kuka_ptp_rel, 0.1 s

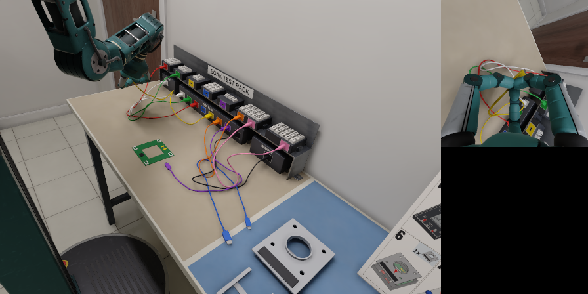R joints -29 4 96 30 -113 3, 341 278 135, 17 61 -77, 87 27 41, 0, tips 0 -9 137, 5 3 135, -9 5 137. Torso joints 832. Base. Camera -30 -603 554, 56 57 -60, 76 -64 9

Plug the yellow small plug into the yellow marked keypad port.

PTP_REL {A1 0.44, A2 0.11, A3 0.38, A4 1.58, A5 1.59, A6 7.64}
GRIP(0.0)
